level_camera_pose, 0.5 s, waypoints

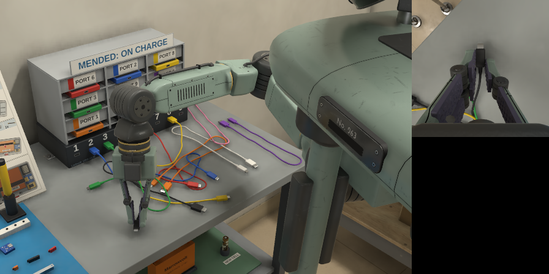R -128 702 831, 1 98 -20, -100 1 -1, 12. Base. Camera 737, 1 52 85, 100 -2 0
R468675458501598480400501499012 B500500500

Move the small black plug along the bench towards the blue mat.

R454678457493598479406501535000
